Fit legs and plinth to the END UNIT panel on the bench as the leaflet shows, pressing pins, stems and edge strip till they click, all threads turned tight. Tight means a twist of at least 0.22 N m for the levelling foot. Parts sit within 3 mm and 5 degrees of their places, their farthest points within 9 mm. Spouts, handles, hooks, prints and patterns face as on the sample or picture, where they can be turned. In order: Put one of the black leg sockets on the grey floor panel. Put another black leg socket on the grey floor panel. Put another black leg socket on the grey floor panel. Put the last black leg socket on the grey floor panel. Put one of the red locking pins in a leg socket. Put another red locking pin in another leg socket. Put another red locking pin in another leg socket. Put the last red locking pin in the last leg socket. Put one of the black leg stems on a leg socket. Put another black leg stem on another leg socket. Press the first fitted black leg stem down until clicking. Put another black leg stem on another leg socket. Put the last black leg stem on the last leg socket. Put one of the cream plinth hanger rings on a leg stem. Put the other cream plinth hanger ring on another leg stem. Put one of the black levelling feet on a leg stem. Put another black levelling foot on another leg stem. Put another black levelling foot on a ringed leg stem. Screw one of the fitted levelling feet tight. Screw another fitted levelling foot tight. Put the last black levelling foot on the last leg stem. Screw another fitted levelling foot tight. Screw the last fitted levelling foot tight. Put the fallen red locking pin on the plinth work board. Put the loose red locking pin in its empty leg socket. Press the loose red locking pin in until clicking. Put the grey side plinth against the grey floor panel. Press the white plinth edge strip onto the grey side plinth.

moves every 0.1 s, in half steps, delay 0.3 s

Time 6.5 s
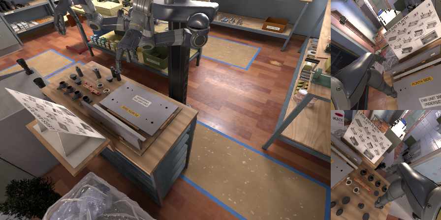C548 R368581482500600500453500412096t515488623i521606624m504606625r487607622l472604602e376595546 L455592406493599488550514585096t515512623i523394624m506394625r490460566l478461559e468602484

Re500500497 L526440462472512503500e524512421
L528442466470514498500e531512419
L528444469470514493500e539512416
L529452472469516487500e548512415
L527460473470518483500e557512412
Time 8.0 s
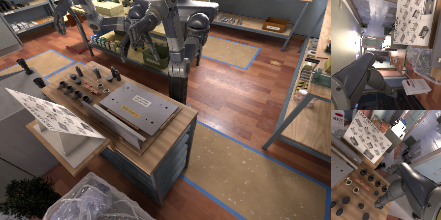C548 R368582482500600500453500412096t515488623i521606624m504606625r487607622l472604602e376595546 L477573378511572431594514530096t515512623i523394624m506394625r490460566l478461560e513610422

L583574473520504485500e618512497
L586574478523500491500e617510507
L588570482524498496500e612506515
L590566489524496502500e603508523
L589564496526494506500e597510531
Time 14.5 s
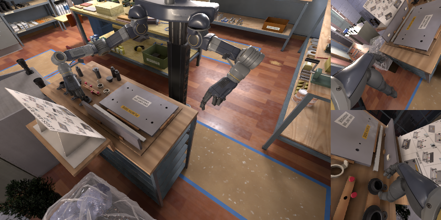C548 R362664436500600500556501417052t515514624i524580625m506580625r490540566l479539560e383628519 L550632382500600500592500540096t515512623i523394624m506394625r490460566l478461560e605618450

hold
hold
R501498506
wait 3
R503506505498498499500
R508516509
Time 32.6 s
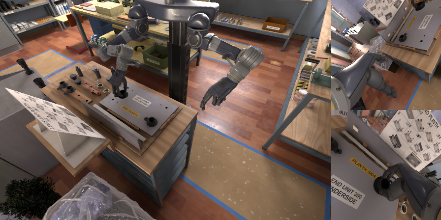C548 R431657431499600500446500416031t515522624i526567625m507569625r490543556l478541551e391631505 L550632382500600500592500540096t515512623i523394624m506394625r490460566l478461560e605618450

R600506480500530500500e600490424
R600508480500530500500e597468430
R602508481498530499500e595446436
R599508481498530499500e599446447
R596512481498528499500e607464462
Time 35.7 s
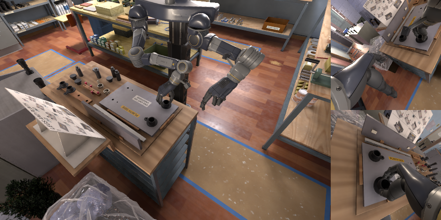C548 R494666417499600500406499465032t515521624i524567625m506569625r490543556l478541551e454619467 L550632382500600500592500540096t515512623i523394624m506394625r490460566l478461560e605618450

R499516504
R499512504t503537486i498482494m499483493
Rt503541483i497479493m499481492
Rt504545480i497477492m499479491
hold
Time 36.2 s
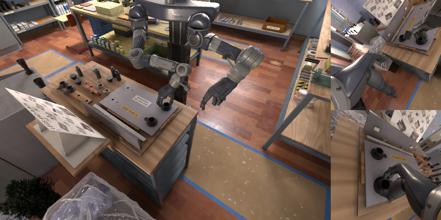C548 R494671417500600499407500464032t515521624i524567625m506569625r490543556l478541551e453622468 L550632382500600500592500540096t515512623i523394624m506394625r490460566l478461560e605618450

hold
R499502504t501524493i498488496m500489496
R499498504t500499500i499500500m500499500
R499498504t500498500i500501500m500501500
R499498504t500498500i500503500m500502500
Rt500498500i500503500m500503500
R500496503t500494500i500509500m500508500r500499502l500499501
R499486502i500509500m501508500r500497503l501497503
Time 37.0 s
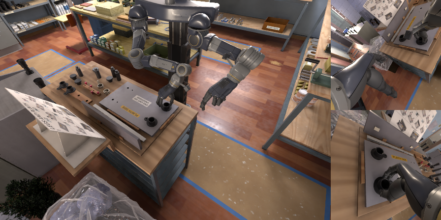C548 R494671417500600499407500464036t515519624i524569625m505570625r490543556l478541551e453622468 L550632382500600500592500540096t515512623i523394624m506394625r490460566l478461560e605618450

R497472503t500498500i500504500m501504500r500498506l501498505
R488464505t500499500i500503500m501503500r500499504e490478494
R477462509l500500502e473476495
R456466515r500500502l500500502e454476496
R438472521e433470499
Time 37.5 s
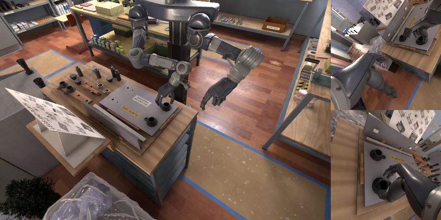C548 R494667417500600499407500464049t515514624i524578626m506579625r490540561l479539555e453621467 L550632382500600500592500540096t515512623i523394624m506394625r490460566l478461560e605618450

R425482524r500500502e425466502
R420492524r500500502l501500502e421474510
R412496528r500500502e415470518
R405498530r500500502e407454527
R401498532l500500501e411438532
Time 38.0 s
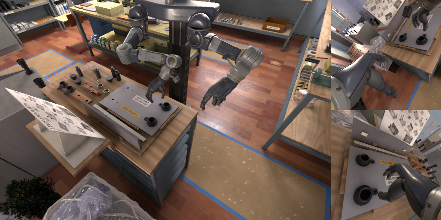C548 R479660421500600499407500464052t515513624i524580626m506580625r490540564l478539558e438613467 L550632382500600500592500540096t515512623i523394624m506394625r490460566l478461560e605618450

R399498533e414426543
R398498532e426430548
R399498530502502501500e428452555
R399498530e427472562
R399500533e432486566
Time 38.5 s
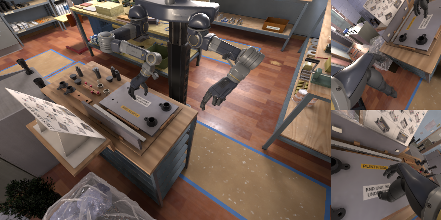C548 R452660429500600499407500464052t515513624i524580626m506580625r490540566l479539560e413599476 L550632382500600500592500540096t515512623i523394624m506394625r490460566l478461560e605618450

R399500533500502500500e435490571
R399498530e443490575
R399498530e447492579
R399500530e450506581
R401500532e458508582
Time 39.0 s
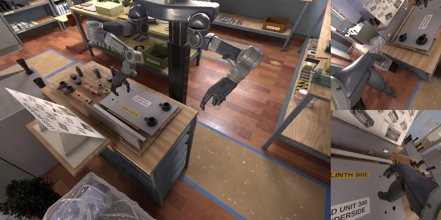C548 R424660437500600500406500466052t515513624i524580626m506580625r490540566l479539560e393591494 L550632382500600500592500540096t515512623i523394624m506394625r490460566l478461560e605618450

R401500532e467502580
R398498532e475496580
R398498532e481496576
R401500532500502500500e486498569
R401500532e491496563
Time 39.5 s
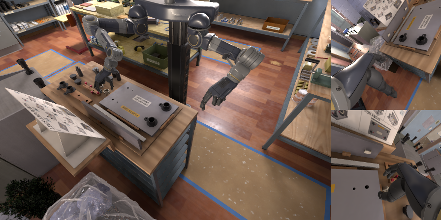C548 R397660445500600500406500465052t515513624i524580626m506580625r490540566l479539560e380591517 L550632382500600500592500540096t515512623i523394624m506394625r490460566l478461560e605618450

R401500532e494500560
R401500532e496504554
R401500532e498506546
R401500532e499508538
R399500530e500510531
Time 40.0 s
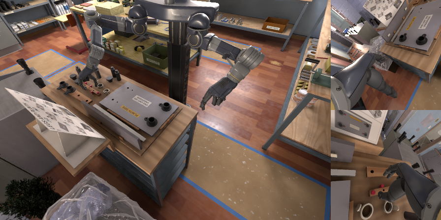C548 R369660453500600500406500466052t515513624i524580626m506580625r490540566l479539560e377590536 L550632382500600500592500540096t515512623i523394624m506394625r490460566l478461560e605618450

R402502530499502502500e499514526
R405506530e499518517
R412510528e498520509
R432512522e499516504
R453508516
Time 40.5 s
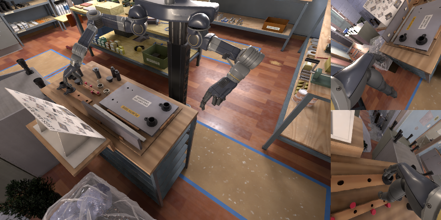C548 R341661461500600500406500467052t515513624i524580626m506580625r490540566l479539560e377592547 L550632382500600500592500540096t515512623i523394624m506394625r490460566l478461560e605618450

R473504511
R484502507
R492500504
R496500502
hold
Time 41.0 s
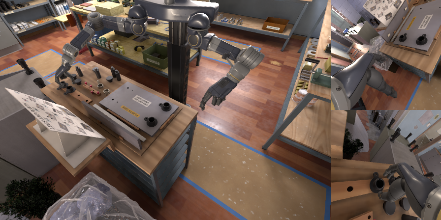C548 R326664466500600500406500467052t515513624i524580626m506580625r490540566l479539560e376596549 L550632382500600500592500540096t515512623i523394624m506394625r490460566l478461560e605618450

hold
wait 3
R503498503
R504498501
hold
hold
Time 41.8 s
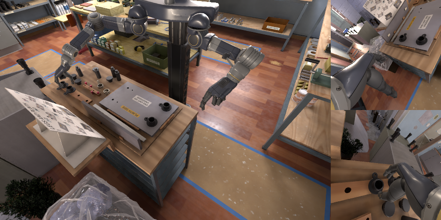C548 R325664466500600500406499467052t515513624i524580626m506580625r490540566l479539560e376597549 L550632382500600500592500540096t515512623i523394624m506394625r490460566l478461560e605618450

hold
R501508498
R502518494
R502524494500502500500
R503526497t500504500i500496500m500496500
R501524498t500505500i500495500m500495500
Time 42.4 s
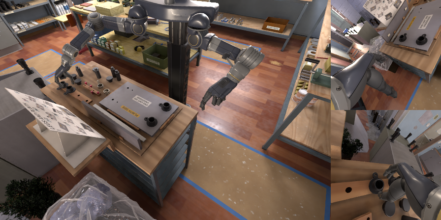C548 R326665466499600500406499467052t515513624i524580626m506580625r490540566l479539560e376597549 L550632382500600500592500540096t515512623i523394624m506394625r490460566l478461560e605618450

R502520501t500505500i500495500m500495500
R502510501t500504500i500494500m500495500e499502494
Rt500504500i500494500m500495500e499498494
Rt500504500i500494500m500495500
Rt499504500i500494500m500495500
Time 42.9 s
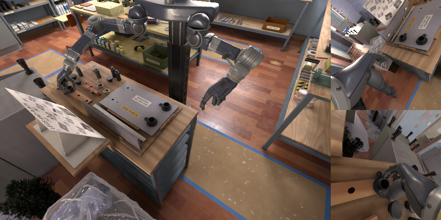C548 R326671464500600500405500468043t515518624i524575626m506576625r490540566l479539560e376601547 L550632382500600500592500540096t515512623i523394624m506394625r490460566l478461560e605618450

Rt500507499i499496499m500497499
Rt502525493i498489496m499490496r500500498l500501498
Rt505541484i497481493m499482492r500500497l501500497
Rt505544480i497478492m499480491r500500497l501500497
Rt505544481i497477492m499478491r500500497l501501497
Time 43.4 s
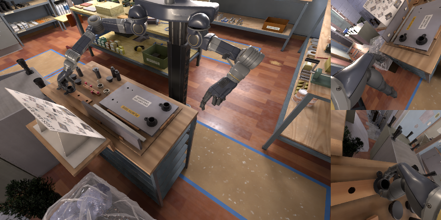C548 R326672464500600500405500468035t515520625i524569626m506570625r490540566l479539560e376601546 L550632382500600500592500540096t515512623i523394624m506394625r490460566l478461560e605618450

Rr500500497l501500497
Ri498476492m500478491r500500497l500500498
Rr500500497l500500498
hold
R500488503i496478492r500501497l500501498
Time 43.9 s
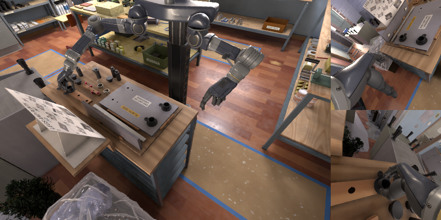C548 R326672464500600500405500468031t515523624i523568625m504570625r490540561l479540555e376601546 L550632382500600500592500540096t515512623i523394624m506394625r490460566l478461560e605618450

R500474503
R502460501
R504454501t505544480r499501499l500501499e501474498
R508458499500498500500e503472503
R515466497500492500500
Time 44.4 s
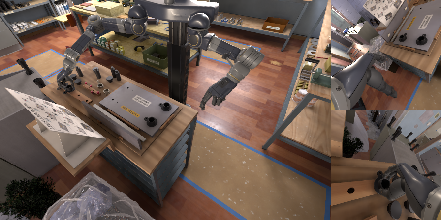C548 R326669464499600500405499468031t515523624i524568625m506570625r490541557l479540552e376600547 L550632382500600500592500540096t515512623i523394624m506394625r490460566l478461560e605618450

R529476493501484498500i497477492r500501499
R541484488501476498500
R551488485498474499500
R554490485498474499500e503492513
R544492488500476500500
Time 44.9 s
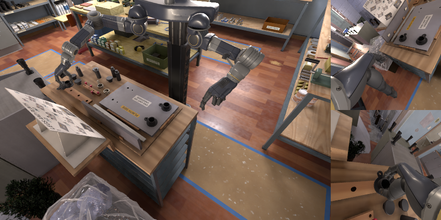C548 R330660463500600500408500462031t515523624i524568625m505570625r490542556l478541551e376594549 L550632382500600500592500540096t515512623i523394624m506394625r490460566l478461560e605618450

R536496491500478500500
R541498488500476500500
R553496484500470500500
R559494482498464499500e502498507
R564494483498464499500
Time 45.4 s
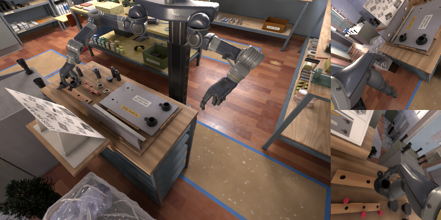C548 R342657459500600500419500441031t515523624i524568625m505570625r490543556l478541551e377593552 L550632382500600500592500540096t515512623i523394624m506394625r490460566l478461560e605618450

R565496481500464500500
R566496480500462500500
R566496480500462500500e498504493
R565496481500464500500
R565496481498464499500
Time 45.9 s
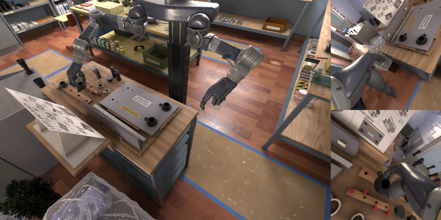C548 R358656454500600500442500419031t515523624i524568625m505570625r490543556l478541551e377593554 L550632382500600500592500540096t515512623i523394624m506394625r490460566l478461560e605618450

R565496481498464499500
R564496480500464500500e496508483
R562498482500464500500e496506476
R554498485500468500500
R547500487498472499500
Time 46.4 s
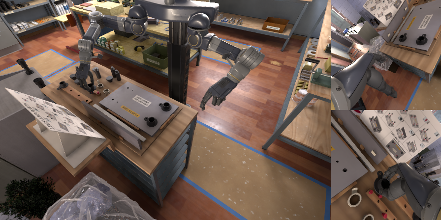C548 R376656448500600500474500403031t515523624i524568625m505570625r490543556l478541551e377596552 L550632382500600500592500540096t515512623i523394624m506394625r490460566l478461560e605618450

R540500489498476499500
R537502490501480498500
R546506486500476500500t504543481r500501500e498508475
R553512484500472500500
R547516487500474500500
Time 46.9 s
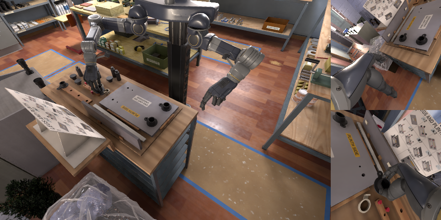C548 R390656443500600499503499400031t515523624i524568625m505570625r490543556l478541551e376599547 L550632382500600500592500540096t515512623i523394624m506394625r490460566l478461560e605618450

R536516491500480500500
R528520495500484500500
R525524495498488499500
R517520496498494499500
R511514499500496500500
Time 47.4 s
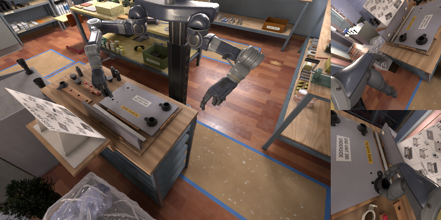C548 R402659439500600500525500403031t515523624i524568625m505570625r490543556l478541551e375603540 L550632382500600500592500540096t515512623i523394624m506394625r490460566l478461560e605618450

R504508501
R502504501500498500500
hold
hold
R500498503
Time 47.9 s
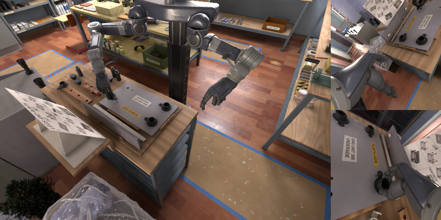C548 R407664438500600500532500405031t515523624i524568625m505570625r490543556l478541551e376607537 L550632382500600500592500540096t515512623i523394624m506394625r490460566l478461560e605618450

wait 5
R500506503500502500500e500494497
R503514503500504500500
R505518504
R503520503500502500500
R500520503
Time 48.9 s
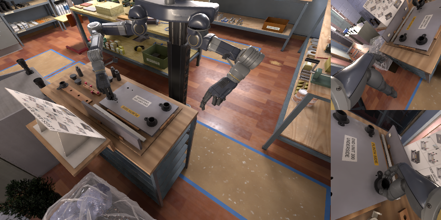C548 R407665438500600500532500405031t515523624i524568625m505570625r490543556l478541551e376607537 L550632382500600500592500540096t515512623i523394624m506394625r490460566l478461560e605618450

R500518503
R500516503
R500516503
hold
R500508503500500500500
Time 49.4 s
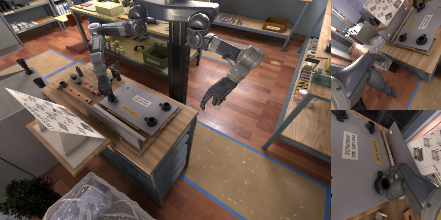C548 R407670438500600500530500405031t515523624i524568625m505570625r490543556l478541551e376609537 L550632382500600500592500540096t515512623i523394624m506394625r490460566l478461560e605618450

hold
hold
R500502503t502524493i498488497m500489496
R500498503t500499500i500499500m500499500
Rt500498500i500501500m500501500
Rt500498500i500503500m500503500
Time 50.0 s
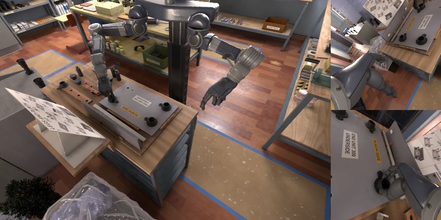C548 R407671438500600500530500405031t515523624i524568625m505570625r490543556l478541551e376610537 L550632382500600500592500540096t515512623i523394624m506394625r490460566l478461560e605618450

Rt500498500i500504500m500504500
R500496503t500493500i500508500m500508500r500499502l500499501
R499486502i500508500m500508500r500500504l501497503
R499474502t500497500i500504500m501503500r500499504l501498505
R492464506500504500500t501499500i500503500m501501500r500497504l500499503e499478504
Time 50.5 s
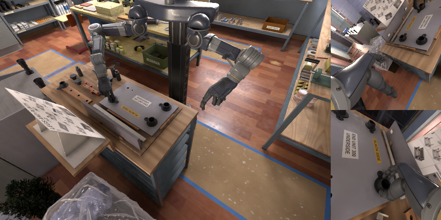C548 R407671438500600500530500405039t514519624i524572626m506574625r490543556l478541551e376610537 L550632382500600500592500540096t515512623i523394624m506394625r490460566l478461560e605618450

R481462510500508500500r500497504l500500502e498470512
R471472513500512500500m500501500r500499505l500500502
R466482516500516500500
R454486521500520500500r500500502l501500502
R445488525500522500500r500500501l501500502
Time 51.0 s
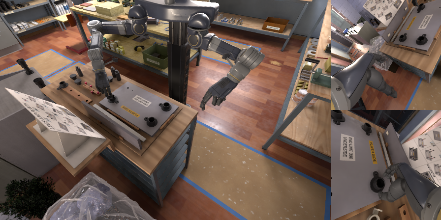C548 R404663439500600500526500403051t515513624i524579626m506579625r490540563l478539556e376605538 L550632382500600500592500540096t515512623i523394624m506394625r490460566l478461560e605618450

R448492525500520500500
R454496521500516500500e502492523
R458498519500518500500l500500501e502490523
R455500520499524502500e503490518
R441500527499530502500e504490529
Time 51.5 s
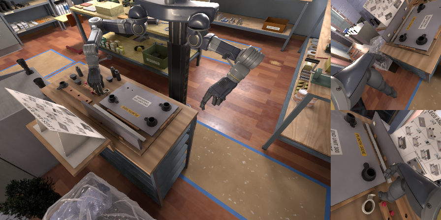C548 R392661445500600500508500400052t515513624i524580626m506580625r490540566l479539559e376603547 L550632382500600500592500540096t515512623i523394624m506394625r490460566l478461560e605618450

R428498533500534500500e506490531
R421500536500536500500e505492528
R418500536500536500500e506490524
R415500536500536500500e504490517
R415500536500538500500e505494519
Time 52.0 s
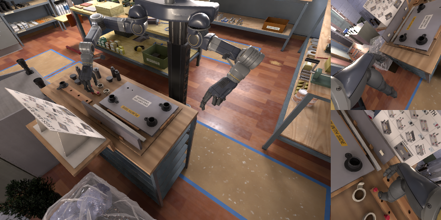C548 R375661451500600500481500402052t515513624i524580626m506580625r490540566l479539560e377600555 L550632382500600500592500540096t515512623i523394624m506394625r490460566l478461560e605618450

R417500537500538500500e504494514
R418500536502536501500e502496504
R418498536502536501500e500496500
R418500536500536500500e500498500
R418500536499536502500e500496497
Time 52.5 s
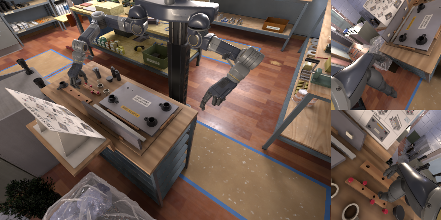C548 R352661461501600500448500414052t515513624i524580626m506580625r490540566l479539560e378598560 L550632382500600500592500540096t515512623i523394624m506394625r490460566l478461560e605618450

R418500536499536502500e498496490
R418500536502538501500
R419502534502538501500
R423508532500534500500
R429510532500532500500e493508474
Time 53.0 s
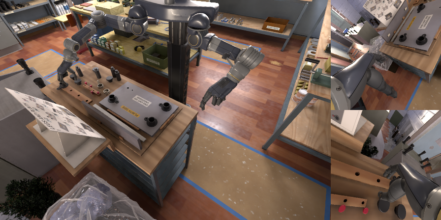C548 R329661470500600500422500437052t515513624i524580626m506580625r490540566l479539560e378597560 L550632382500600500592500540096t515512623i523394624m506394625r490460566l478461560e605618450

R444508526500526503500e493502474
R461506519500518503500e497502482
R477504512500510500500
R486502507500506500500
R493500505
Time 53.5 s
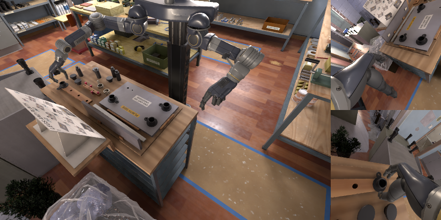C548 R310663478500600500407500463052t515513624i524580626m506580625r490540566l479539560e377599554 L550632382500600500592500540096t515512623i523394624m506394625r490460566l478461560e605618450

R497500503499502502500
R499500502
hold
hold
hold
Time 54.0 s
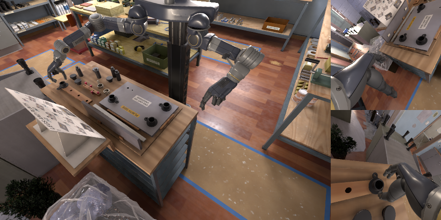C548 R307664479500600499406500467052t515513624i524580626m506580625r490540566l479539560e377600553 L550632382500600500592500540096t515512623i523394624m506394625r490460566l478461560e605618450

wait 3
R504506498
R504516495
R505524494
R504526495t500504500i500495500m500496500
R501524498t500505500m500495500
R502520501t500505500i500494500m500495500
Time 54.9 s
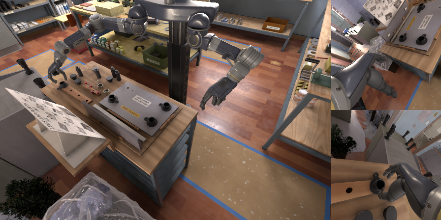C548 R307666479500600499406500467052t515513624i524580626m506580625r490540566l479539560e376601552 L550632382500600500592500540096t515512623i523394624m506394625r490460566l478461560e605618450

Rt500504500i500494500m500495500
Rt500504500i500494500m500495500
Rt500504500i500494500m500495500
Rt499500500i500499500m500495500
Rt500501500i499498500m500499500
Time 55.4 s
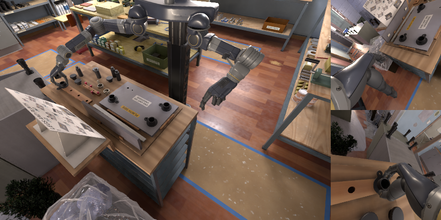C548 R307672478500600500406500467040t515519624i524573626m506574625r490540566l479539560e376604551 L550632382500600500592500540096t515512623i523394624m506394625r490460566l478461560e605618450

Rt501519496i498491498m500493498r500500499l500501499
Rt503536488i498482494m499486494r500500497l501500497
Rt505546480i497476491m499479490l501500497
Rt505543481r500500497l501500497
Rt505544480i497476491m499478490r500500497l501500497
Rr500500497
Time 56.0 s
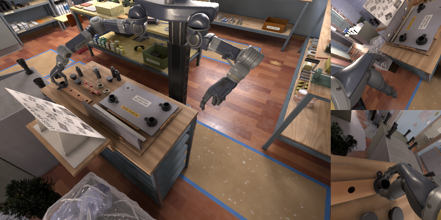C548 R307672478500600499406500467032t515522624i524568626m506570625r490540565l479539558e376604551 L550632382500600500592500540096t515512623i523394624m506394625r490460566l478461560e605618450

Rr500500497l500500498
hold
R502488501r500501497l500501498
R502474501
R503460503e500474500
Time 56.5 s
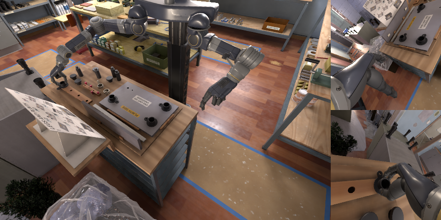C548 R307672478500600499406500467031t515523624i525568625m504570625r491540560l479539554e376604551 L550632382500600500592500540096t515512623i523394624m506394625r490460566l478461560e605618450

R507454501501498498500m501478491r499501499l500501499
R518458500501494498500
R533468498500490500500
R544474497500484500500i495476491r500501499l500501499
R552480497500480500500
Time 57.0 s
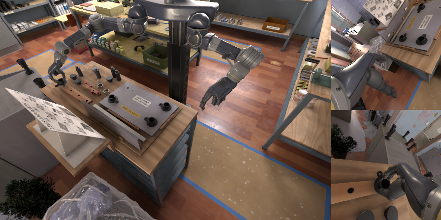C548 R308664478500600500406500467031t515523624i525568625m505570625r490541557l479540552e376599552 L550632382500600500592500540096t515512623i523394624m506394625r490460566l478461560e605618450

R554486498500482500500e508486528
R552490497500482500500e508484522
R556494495500478500500
R562496494500474500500
R576494493498470499500
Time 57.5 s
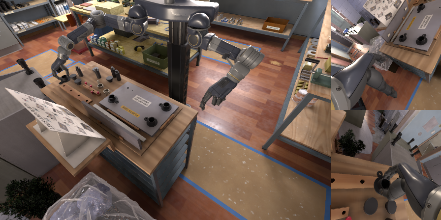C548 R319658477500600500411500453031t514523624i522568625m506570625r490542556l478542551e378595559 L550632382500600500592500540096t515512623i523394624m506394625r490460566l478461560e605618450

R590494492498466499500e511498530
R597496493500464500500e513490529
R599496491500462500500e511496525
R597498493501462498500e509502523
R597498493500464497500e507502516
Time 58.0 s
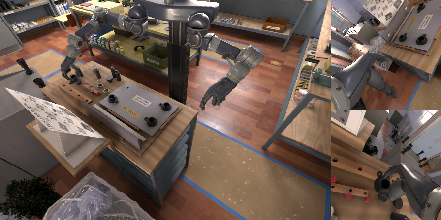C548 R339657475500600500427500432031t514523624i522568625m506570625r490542556l478542551e381594568 L550632382500600500592500540096t515512623i523394624m506394625r490460566l478461560e605618450

R599496491500464497500e505502512
R599496491500464500500e503500505
R597496493500464500500e502500501
R597496493500462500500e498502496
R599498491500462497500e494508492
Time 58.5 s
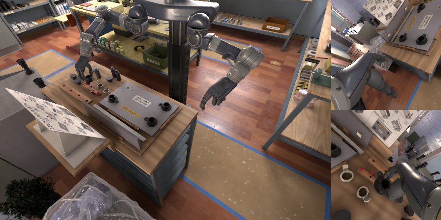C548 R366656472500600500455500411031t514523624i522568625m506570625r490542556l478542551e384593573 L550632382500600500592500540096t515512623i523394624m506394625r490460566l478461560e605618450

R599498491500464497500e492506485
R596500491500464500500e490504478
R592502493500464500500e488506474
R580506494501468498500e486510470
R570512494500474497500e487510466
